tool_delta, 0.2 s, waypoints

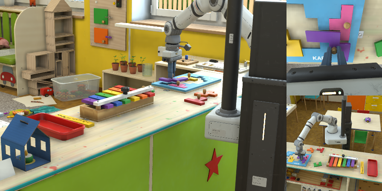R 145 505 2252, 0 100 -1, -55 -1 -84, 13. Base. Camera 562, 0 26 97, 100 -2 0

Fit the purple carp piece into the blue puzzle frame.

R500500504502500498487
